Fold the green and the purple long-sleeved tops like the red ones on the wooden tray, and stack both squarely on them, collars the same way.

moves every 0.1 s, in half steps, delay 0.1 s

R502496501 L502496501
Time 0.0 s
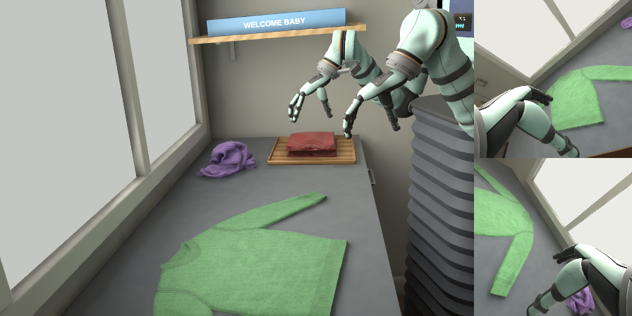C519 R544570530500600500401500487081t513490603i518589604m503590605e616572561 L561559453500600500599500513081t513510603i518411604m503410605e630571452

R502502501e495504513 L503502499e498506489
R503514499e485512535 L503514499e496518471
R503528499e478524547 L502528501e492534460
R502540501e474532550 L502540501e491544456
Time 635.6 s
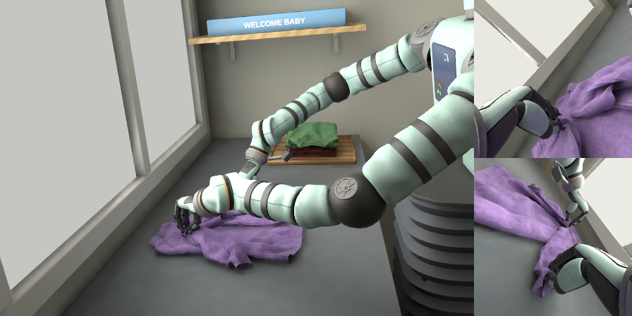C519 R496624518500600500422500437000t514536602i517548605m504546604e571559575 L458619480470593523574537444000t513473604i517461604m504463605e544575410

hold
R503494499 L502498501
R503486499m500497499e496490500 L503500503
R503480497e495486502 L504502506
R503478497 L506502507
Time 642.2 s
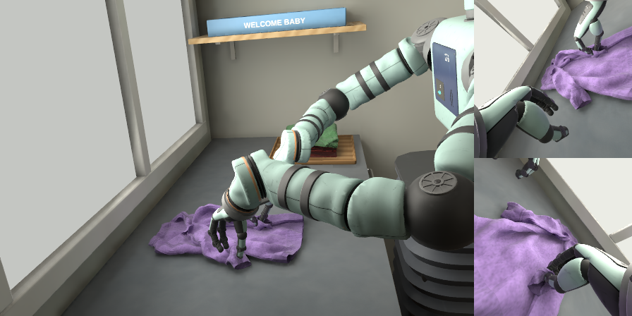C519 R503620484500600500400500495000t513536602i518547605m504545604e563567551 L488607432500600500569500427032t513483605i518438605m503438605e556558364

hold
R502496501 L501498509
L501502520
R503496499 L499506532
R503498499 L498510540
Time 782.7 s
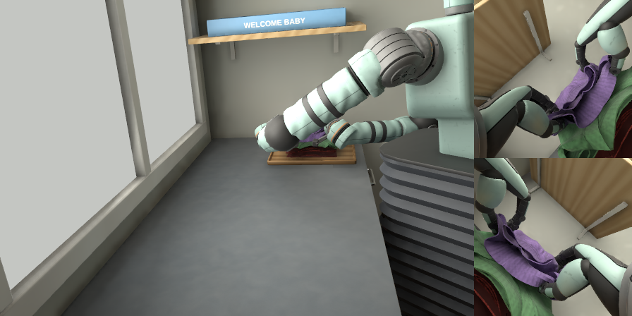C519 R569603613501564577501423564035t513518605i517566606m503564603e641594582 L540603619532564570473577442014t513474604i518448605m504447605e523572506

Rt500507500i501498500m500502502 Lt500503500i500496500
Rt501516497i500494499m500500501
Rt502523494i500489497m500497499 Li500501501
Rt501516496i500491498
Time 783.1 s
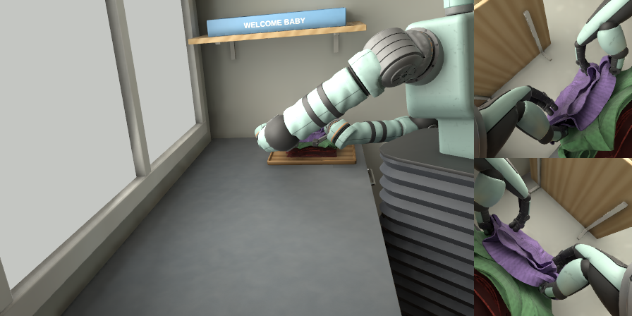C519 R569603613501564577501423564028t513523604i518562605m503565605e641594582 L540603619532564570473577442031t513482604i518439605m504439605e523572506

Rt500505499i500497500
Rt499497502i500501501
Rt499496502i500501501m500500501
Rt500496502i500501500
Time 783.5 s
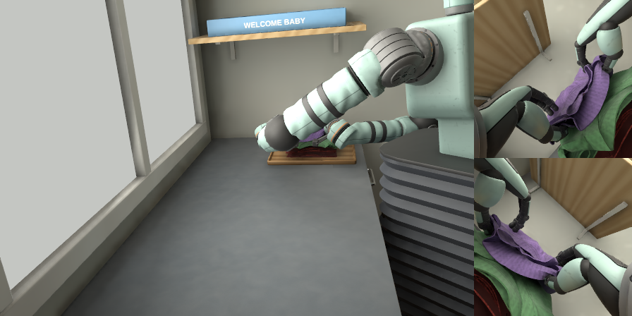C519 R569603613501564577501423564010t514535602i518555604m503560604e641594582 L540603619532564570473577442031t513482604i518439606m504439605e523572506

Rt500497501
Ri500501500m500499500
Rt500498500
hold
Ri500501500
hold
Rt500499500m500501500
Rt500499501
hold
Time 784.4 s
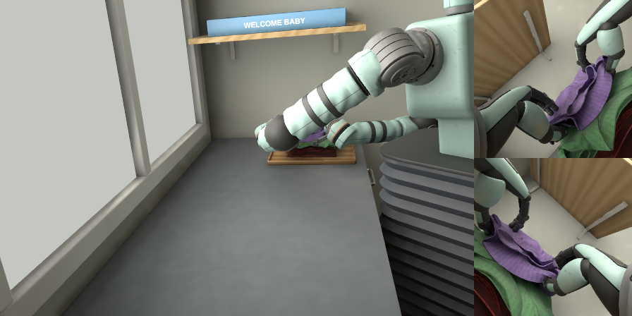C519 R569603613501564577501423564018t513529604i518557605m503561605e641594582 L540603619532564570473577442031t513482604i518439606m504439605e523572506

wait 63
R503496499t500499500i500501500
Rt500495500i500503500m500502500
R503494499t500487501i500508501m500505501
Rt500483500i500510500m500507500
R503494499t500486500i500508500m500506500
R503494499
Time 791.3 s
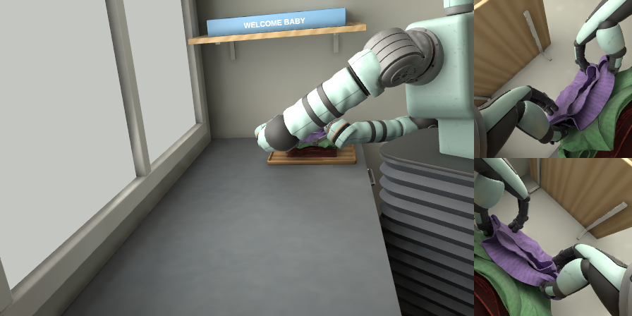C519 R569603613501564577501423564029t513521605i518562605m503564605e641594582 L540603619532564570473577442031t513482604i518439606m504439605e523572506

hold
R503496499
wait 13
R503496499 L501496498
R502496494 L502496494
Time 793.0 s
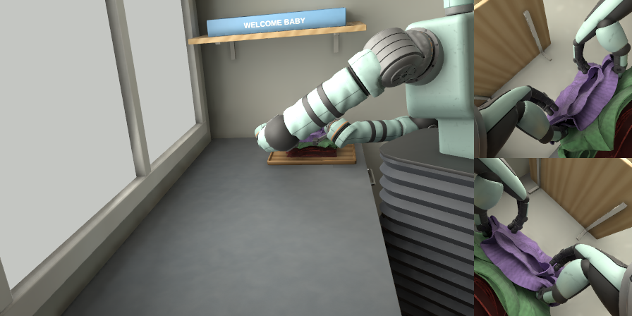C519 R569603613501564577501423564046t513510605i518568605m503569605e641594582 L540603619532564570473577442031t513482604i518439606m504439605e523572506

R502496490 L502496490
R501496487500498500500e495496502 L499496487
R499494485e493494506 L498494482
R500492483500498500500e495496502 L499494480
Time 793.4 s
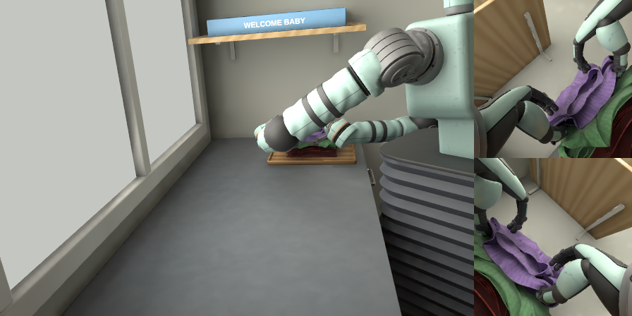C519 R569602611501564577501423564046t513510605i518568605m503569605e641594582 L539603617532564570473577442031t513482604i518439606m504439605e522572505

R499492480500496500500e496498499 L499494480
R500494478e494498498 L499492480
R501494481500498500500e494498498 L499492480
R501492481500496500500e496498499 L498492482
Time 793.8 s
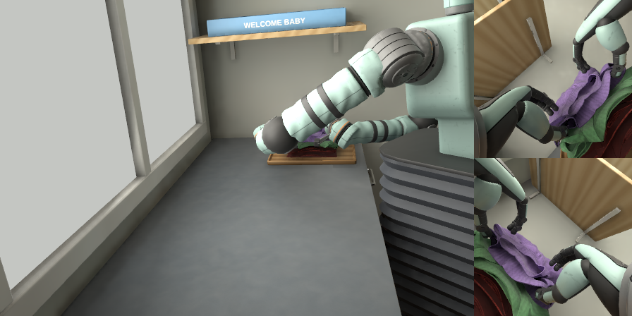C519 R568601607499564577499423564046t513510605i518568605m503569605e640594582 L538603612532564570473577442031t513482604i518439606m504439605e520572500

R501490481500496500500e496498500 L498490482
R500490483499496502500e496498500 L497490480
R498488482499496502500e496496500 L499488480
R499488480500496500500e494496500 L498488482
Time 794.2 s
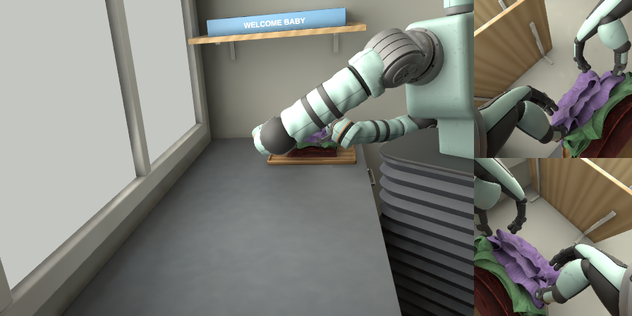C519 R567600603497564577497423564046t513510605i518568605m503569605e640594581 L537601608532564570473577442030t513482604i518439606m504439605e519571496

R501490481500496500500 L498488482
R501490481500496500500 L498488482
R501488481500496500500 L500486483
R500488483500496500500 L498486482
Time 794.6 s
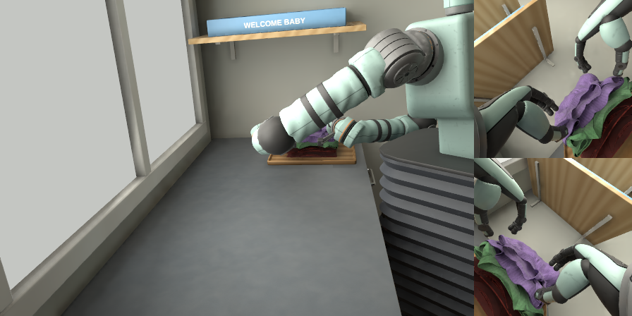C519 R567598598494564576495423564046t513510605i518568605m503569605e639594581 L536599604532564570473577442030t513482604i518439606m504439605e518569492

R502488484500496500500 L498486482
R502488484500496500500 L500486483
R501488485500496500500 L499486485
R501490487 L500488489
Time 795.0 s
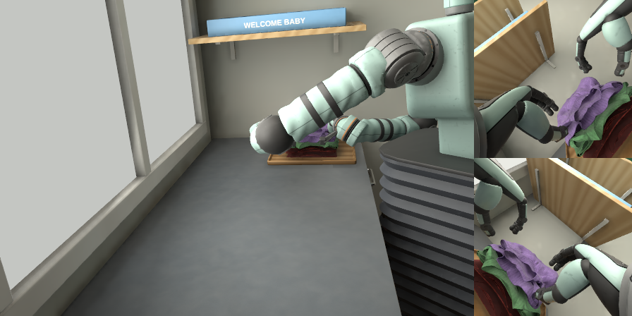C519 R566596594492564576493423564046t513510605i518568605m503569605e639594579 L535597600532564570473577442030t513482604i518439606m504439605e516567488

R501492492500498500500 L501492492
R502494494 L502494494
hold
hold
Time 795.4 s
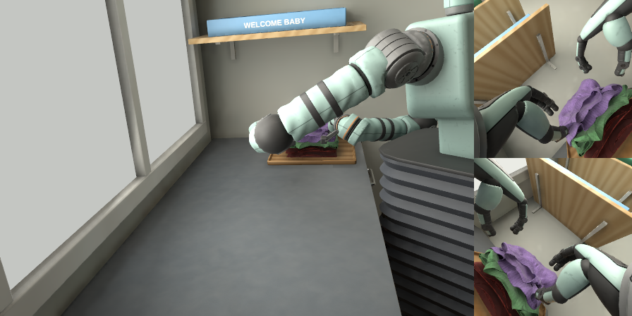C519 R566595592491564576492423564046t513510605i518568605m503569605e638594579 L535596598532564570473577442030t513482604i518439606m504439605e516566486

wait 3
Lt513494500i500492500m500496502
Lt533479494i502471497m500479503
Lt543462482i504451485m500461499
Lt532449468i504454480m500448487
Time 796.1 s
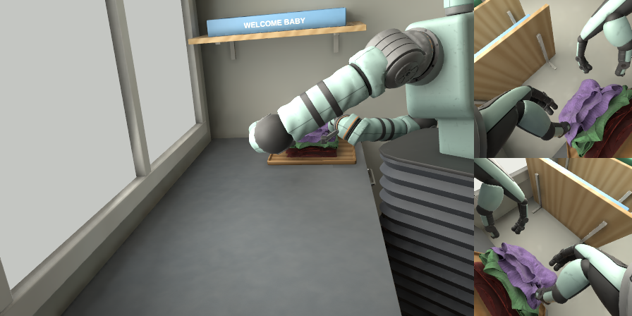C519 R566595592491564576492423564046t513510605i518568605m503569605e638594579 L535595598532564570473577442033t526477604i518430606m504433607e516566486

Lt503447462i503470481m500457483
Lt489462472i501485487m500475486
Lt489481485i501493493m500490492
Lt494494495m500492492
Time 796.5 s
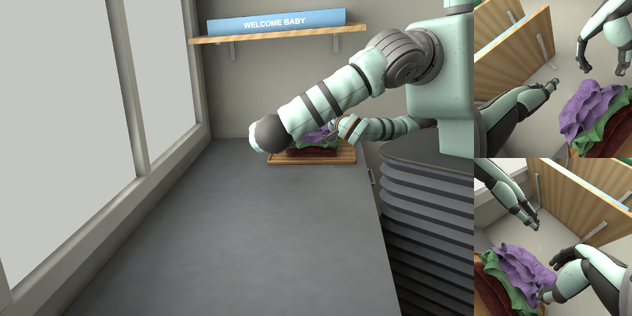C519 R566595592491564576492423564046t513510605i518568605m503569605e638594579 L535595598532564570473577442025t554419567i522384585m503379593e516566486

Ri500501500 Lt497499500i500498498
Rt513505500i500509500m500504501 Li500499499
Rt536525494i502525496m500517501
Rt545544481i504542484m500538497
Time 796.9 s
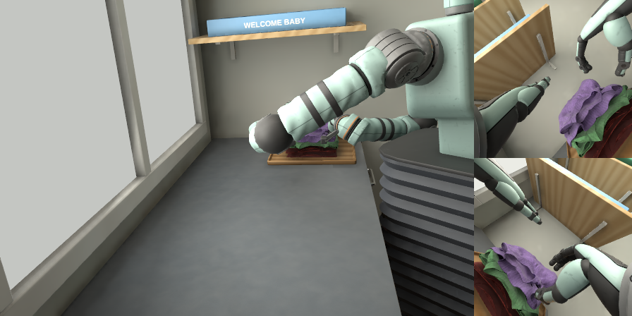C519 R566595592491564576492423564047t515511605i518570605m503569605e638594579 L535595598532564570473577442025t547413562i522380581m503371586e516566486

Rt532558467i504540479m500550484
Rt505557461i503525484m500542480
Rt488539473
Rt485521486i501506494m500509491
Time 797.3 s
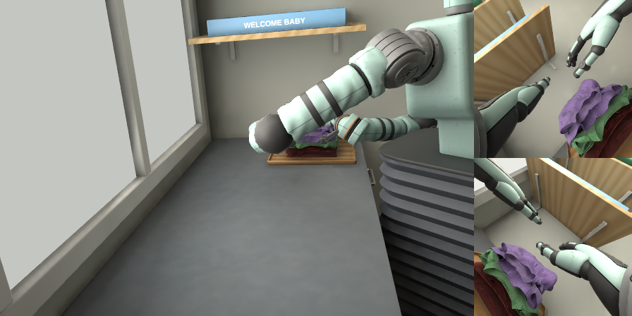C519 R566595592491564576492423564038t563566576i522615587m503619595e638594579 L535595598532564570473577442025t547413563i522380581m503371586e516566486

Rt492507497m500503496
Rt495502500
R504496501497500501500t497501500i500501498 L503496503497500501500
R506496507496500500500i500501498 L504496506
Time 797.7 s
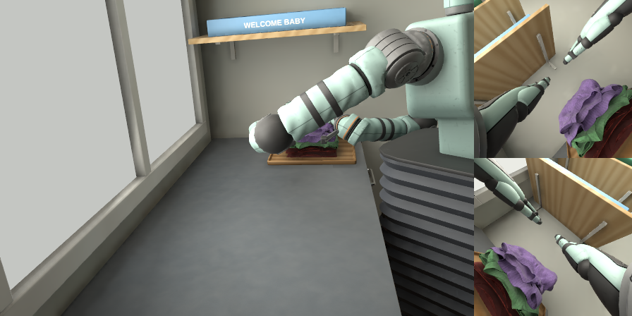C519 R566595592491564576492423564025t548586563i523621582m503628586e638594579 L535595598532564570473577442025t547413563i522380581m503371586e516566486

R508496512494502500500i500500499 L507496511495500502500
R511494517490502498500 L511494517490500505500
R514494525485502499500i500500501e506496519 L514494525487498506500
R516494530485504499500 L515494529485498507500
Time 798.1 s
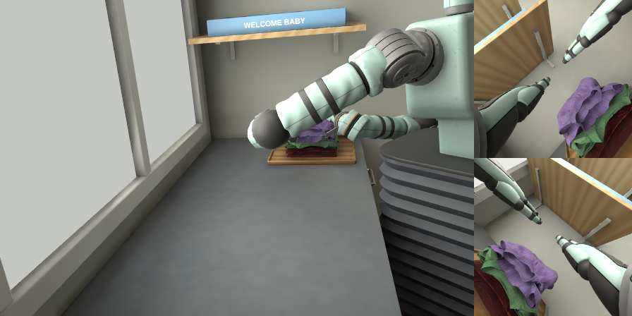C519 R567594595492569572492427568025t546587562i523621581m503629585e639594580 L536595601531568566471573438025t547413563i522380581m503371586e514563489

R516494532484504498500 L516494532484500509500
R515496534482504497500 L516494532484500509500
R515496534483504500500e510506502 L515494534485498507500
R516494532485504501500 L513494533485498507500
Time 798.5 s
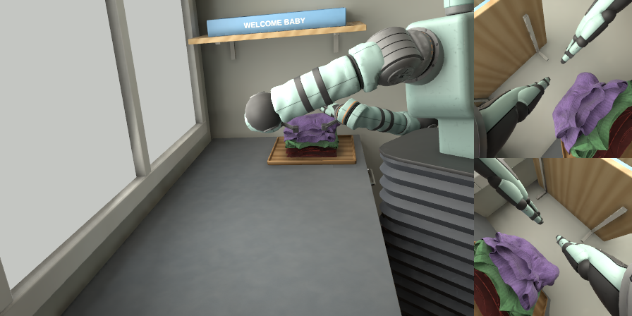C519 R570594602495578563493437577025t546587562i523621581m503629585e641594583 L539595608526577558468564430025t547413563i522380581m503371586e511554498

R517496534485504499500 L514496535485498507500
R516498536485504499500 L516496538485498507500
R516500536483504500500 L516498538485498507500
R516502536483504500500 L514502537485498507500
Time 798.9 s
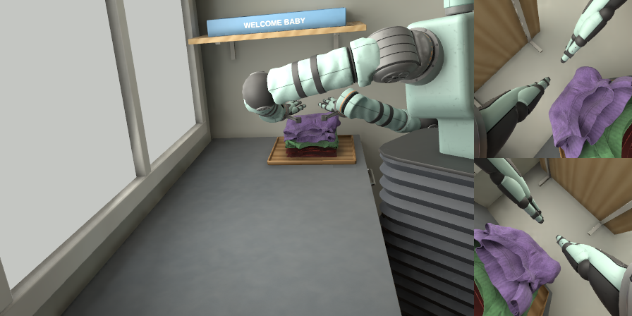C519 R573594609497585553495447585025t546587562i523621581m503629585e644595585 L541595616522584549467554422025t547413563i522380581m503371586e511544510

R516502536487504499500 L514504537486500508500
R516504532489504500500 L512504535489500507500
R513506527491502501500 L511504528492498505500
R510508523494502500500 L510506523494498504500
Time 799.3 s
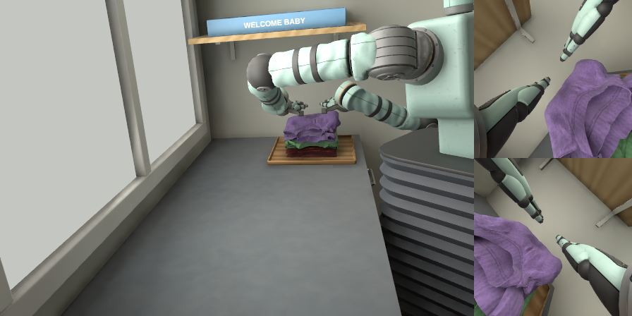C519 R576596616499590544497456590025t546587562i523621581m503629585e646595587 L543597623518590541465545418025t547413563i522380581m503371586e515536523

R508516518 L508516518
R506524513e515496523 L506526513
R505530508e515496523 L505530508
R503532503e513496518 L505530504
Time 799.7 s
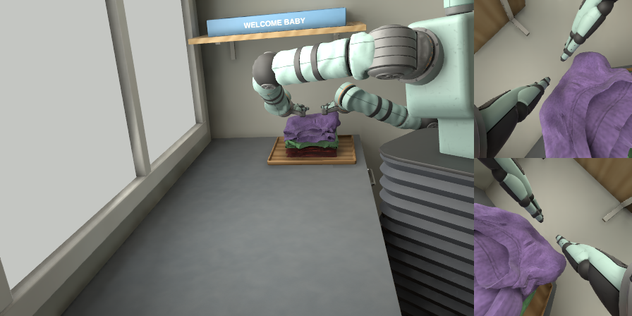C519 R578600621499591540498460591025t546587562i523621581m503629585e649595590 L545602628516591538465541416025t547413563i522380581m503371586e519537529

R502532501e510498514 L503530499500500500500
R503530499 L503530499
R503532499 L503528499
R503528499 L501524498
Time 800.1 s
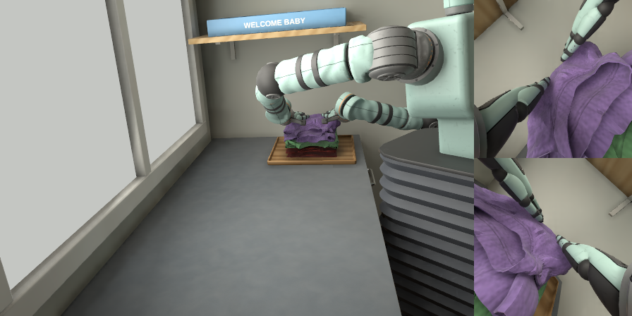C519 R578608622499591541498459591025t546587562i523621581m503629585e651595593 L545609629516591537465541416025t547413563i522380581m503371586e521544530

R503524499 L501522498
R501518498 L503518497
R501512498 L501510498
R501506498 L501504498
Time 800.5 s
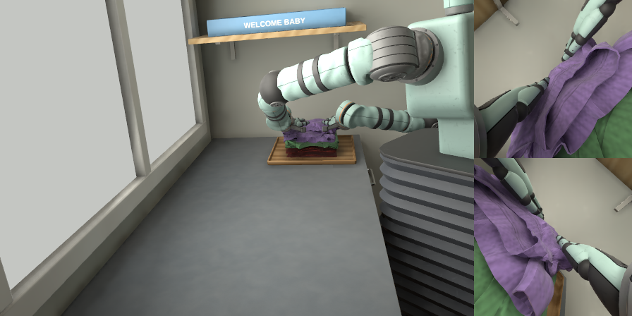C519 R578614622500591541498459591025t546587562i523621581m503629585e652595593 L545615629516591537465541416025t547413563i522379581m503371585e522549530

Ri500500499 L503500499t500499500
Ri500499499
R502498501i499499499
Ri500500498
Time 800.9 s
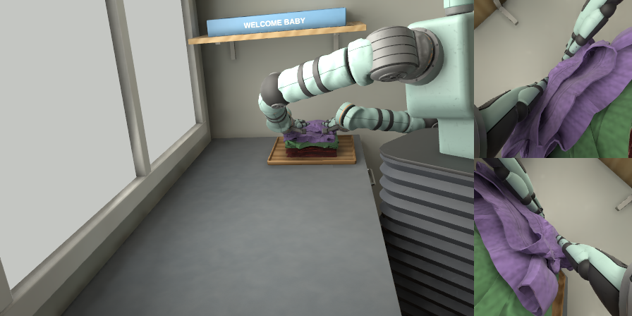C519 R578615622499591541498459591025t546587562i523620582m503629585e653595593 L545615629516591538465541416025t547413562i522379581m503371585e522550530

Ri500500498
Ri500500498
Ri500500497
Ri500501496
Ri500503493
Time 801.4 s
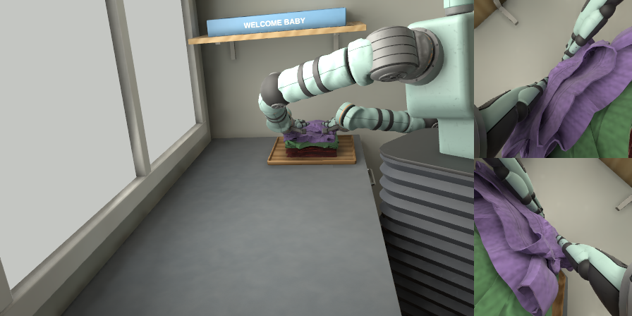C519 R578615622499591541498459591024t546587562i522620583m503629585e653595593 L545615629516591538465541416025t547413562i522379581m503371585e522550530

Ri500503494
Ri500502497
Ri500499503m501500501
hold
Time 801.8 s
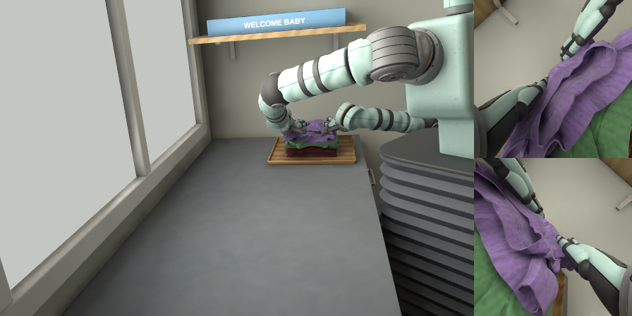C519 R578615622499591541498459591026t546587562i522622576m503629585e653595593 L545615629516591538465541416025t546413562i522379581m503371585e522550530

Ri500498504
Ri500498503m500499500
Rm500501499
Rm500500499
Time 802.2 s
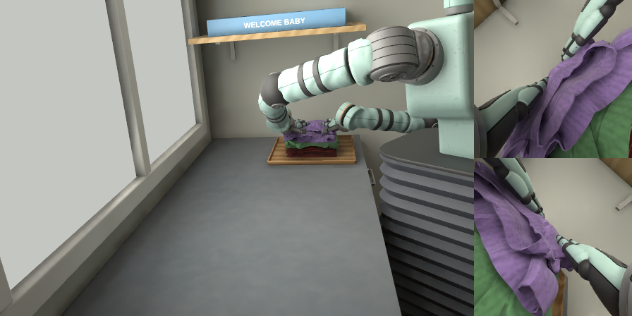C519 R578615622499591541498459591025t546587562i522621580m504629586e653595593 L545615629516591538465541416025t546413562i522379581m503371585e522550530

Ri500500501m500499501
Rm500499501
hold
hold
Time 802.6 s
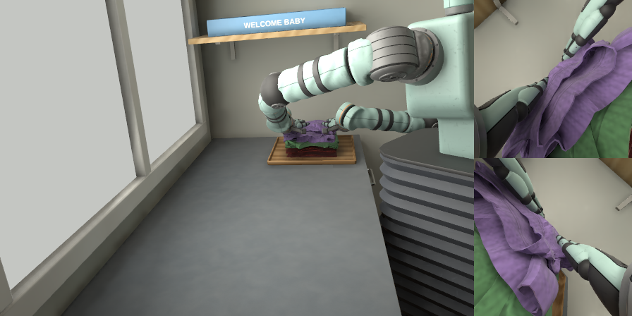C519 R578615622499591541498459591025t546587562i522621581m504629585e653595593 L545615629516591537465541416025t546413562i522379581m503371585e522550530

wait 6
Ri501499501
hold
hold
hold
hold
hold
Ri500500499
hold
R501500498 L501500498
R503502499i499500500 L501502498
R503506499 L503506499
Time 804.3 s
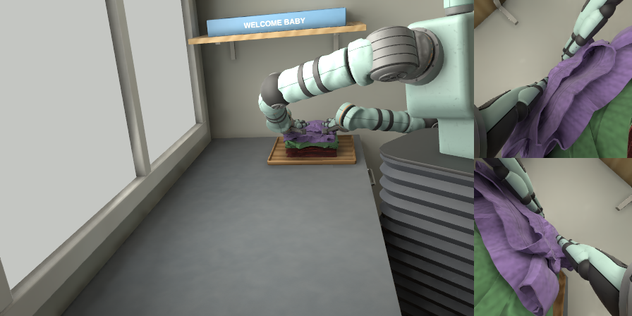C519 R578616622499591541498459591025t546587562i523620581m504629585e653595593 L545616629516591537465541416025t546413562i522379581m503371585e522550530

R501508498 L503508499
R501508498 L501506498
R503506499m500499501 L501504498
Ri500499501
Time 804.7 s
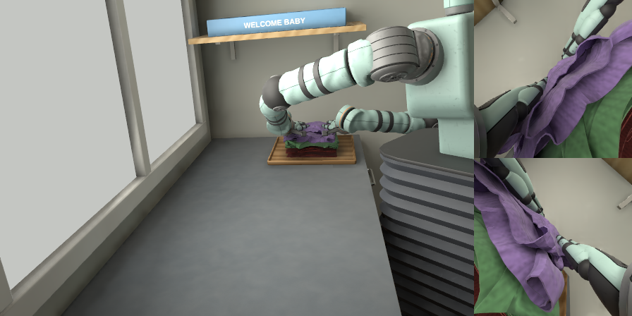C519 R578618622499591541498459591025t546587562i522621580m504629585e653595593 L545618629516591538465541416025t546412562i522379581m504371585e523552530

Rt501500500i500499502 Lm500501501
R500498500
hold
Li500501501
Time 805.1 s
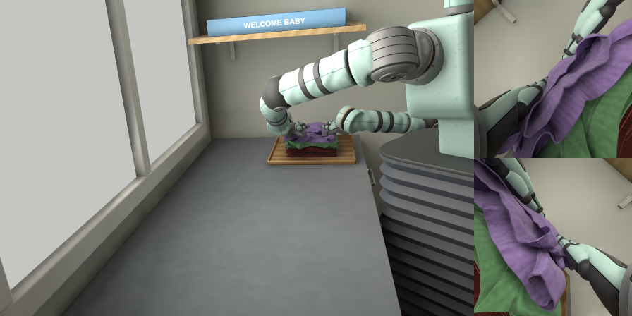C519 R578618622499591541498459591025t547587562i522621581m504629586e653595593 L545618629516591538465541416025t546412562i522379581m504371586e523552530

L503498499
Rt499500501
hold
Rt500500501m499500500 Lt501501501
hold
Rt499500500
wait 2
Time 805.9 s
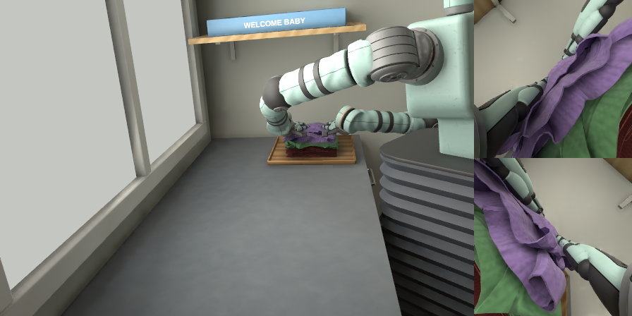C519 R578618622499591541498459591025t546587563i522620582m503629586e653595593 L545618629516591538465541416025t547413563i522380582m504371586e523552530

Rt501500500m501500500
hold
Ri501500500
Lt500500499
R503496499 L501494498
R503492499 L501492498
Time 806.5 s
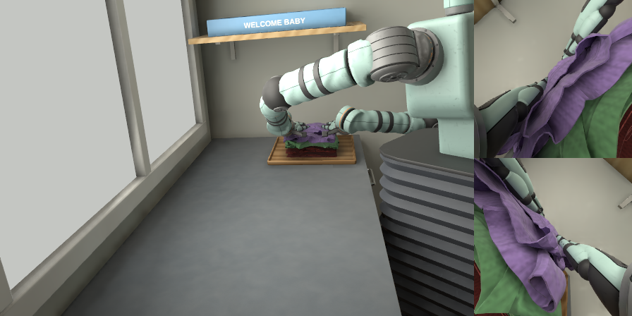C519 R578618622499591541498459591025t547587563i523621582m504629586e653595593 L545618629516591537465541416025t547413563i522380582m504371586e523552530

R501484498e497494507 L501484498i500499500
R501478498i499500500 L503476499t500499500
R503470499 L503470499
R503464499 L503464499
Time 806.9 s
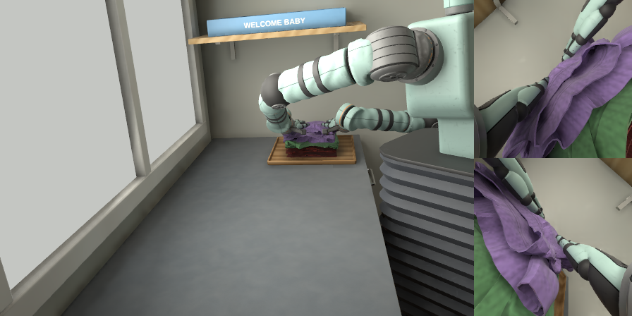C519 R578615622499591541498459591025t547587563i523621581m504629586e653595594 L545615629516591538465541416025t547413562i523379581m504371586e522549530

R501460498 L503458499
R501456498 L501458496
R501456496502500501500 L501460496
R500460494504500501500 L500462494503500499500
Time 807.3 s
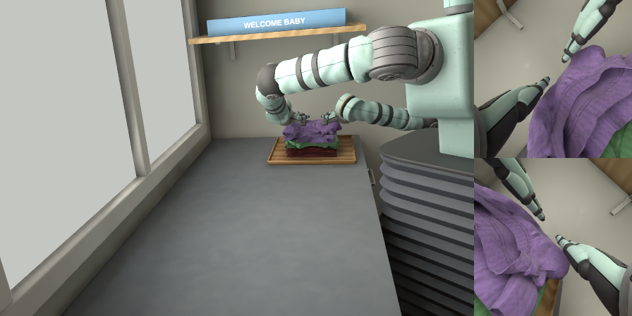C519 R578607622499592540498460592025t547587563i522621581m504629586e651595592 L545608629516591538465541416025t547412562i523379581m504371586e520542530

R500466489506500500500 L500468489505500498500
R497472484507500498500e486496497 L497474484505500498500
R494478476509498499500 L495478474508502497500
R491480469511496500500 L491482467510502495500
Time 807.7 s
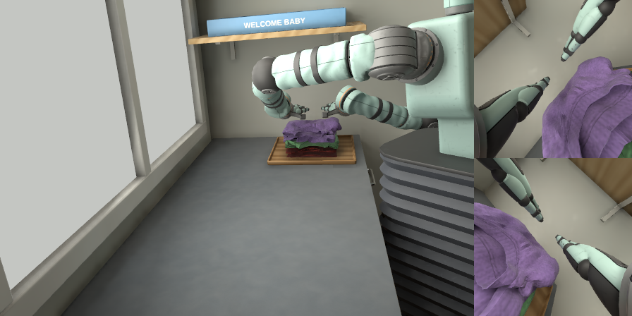C519 R577600620499590544498456590025t547587563i522621581m504629586e649595591 L544601627517590540465543417025t547412562i523379581m504371586e517539526

R489482462513496501500 L488484459513502494500
R487486456515496501500 L487486455515502495500
R487490456516496502500 L487488455514502492500
R488492459516496502500 L489490455514502492500
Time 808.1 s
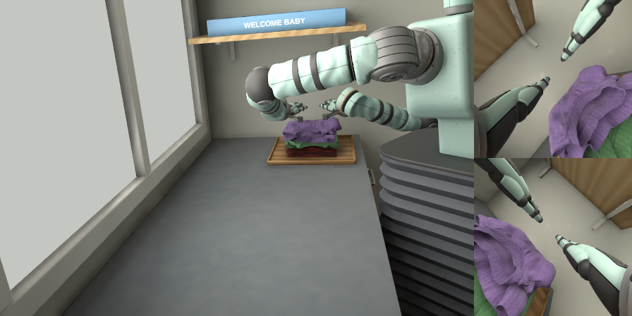C519 R575596612497585552496448585025t547587563i522621581m504629586e646595587 L542598619520585548466552422024t547412562i523379581m504372586e512544514

R488494459515496501500 L490492458513502494500
R489496462513496501500 L492494460513502494500
R490496464513496501500e486496491 L491496462513502494500
R491496462515496501500e483494494 L491496462513500494500
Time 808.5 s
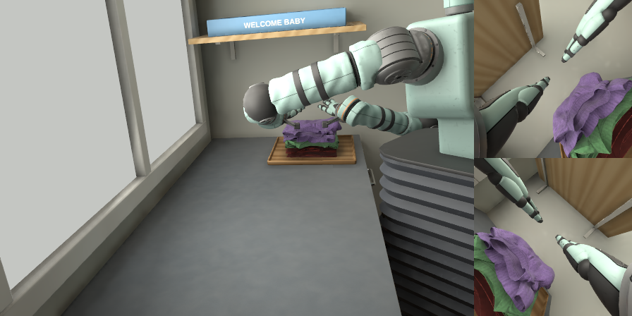C519 R572595604495579561494439579025t547587563i522621581m504629586e643595582 L539596610524580555467560427024t547412562i523379581m504372586e511552501

R489498462515496501500e484494492 L491494462513500494500
R490498464513496501500e483494489 L491496462513502494500
R492496469510498502500 L493498467513502494500
R493496474510498502500 L495498474510502495500
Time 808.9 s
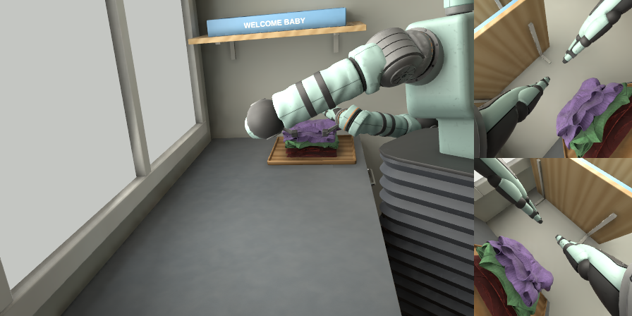C519 R568595595492571570492430571025t547587563i522621581m504629586e640594580 L537595601529572563470569435024t547412562i523379581m504372586e512559490

R497498480 L498498482506500496500
R500498489504498501500 L500498489505500498500e509518488
R500498494 L502498494e507514494
R501498498 Le503504499
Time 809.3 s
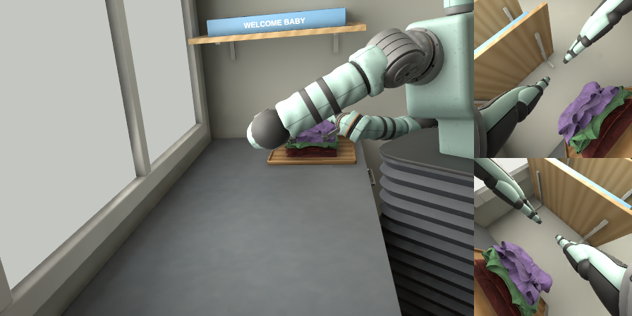C519 R567595591491567574492426567025t547587563i522621581m504629586e639594578 L535595597531567567472574439024t547412562i523379581m504372586e515564484

hold
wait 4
R504498500
hold
hold
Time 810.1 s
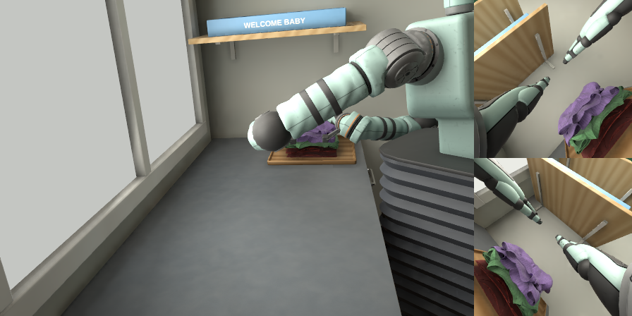C519 R567595591491567574492426567025t547587563i522621581m504629586e639594578 L535596597531567568472574439024t547412562i523379581m504372586e515564484

hold
B496500500
B485500500
B472500500
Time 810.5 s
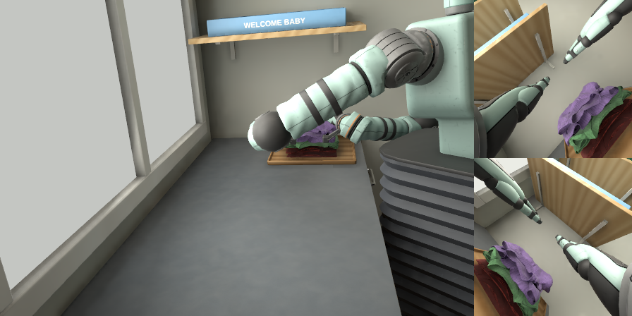C519 R567595590491567573491426567025t547587563i522621581m504629586e639594577 L536596596531567567472574439024t547412562i523379581m504372586e515564484

B461500500
B451500500
B444500500
B439500500
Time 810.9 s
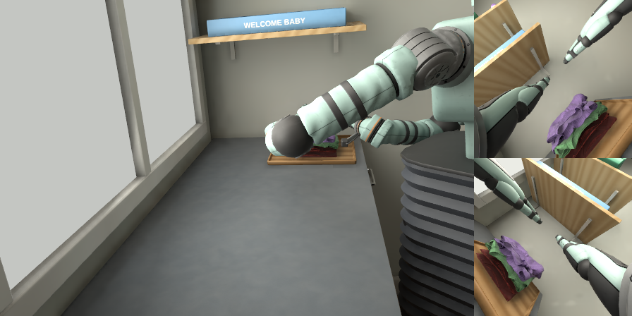C519 R580595575491567574492426567025t547587563i522621581m504629586e650594564 L548595581531567568472574440024t547412562i523379581m504372586e525564470

B438500500
B441500500
B445500500
B452500500
